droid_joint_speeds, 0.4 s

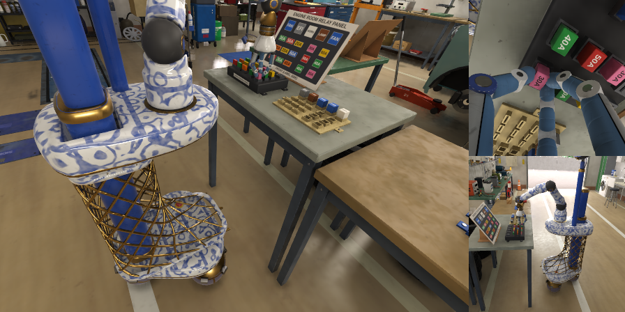R joints -58 43 -62 107 45 58 -24, 488 102 924, -1 0 -100, 100 2 -1, 7, tips 0 -23 146, 5 3 146, -5 3 146. Torso joints 533. Base. Camera -129 -655 1254, 44 64 -63, 85 -52 7

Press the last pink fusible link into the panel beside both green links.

[0.00, 0.01, 0.00, -0.01, 0.00, 0.00, 0.00, 0.92, 0.000, -0.062, 0.027, 0.071, 0.042, 0.056, -0.072, 0.042, 0.059, 0.000, 0.000, 0.000, 0.000]
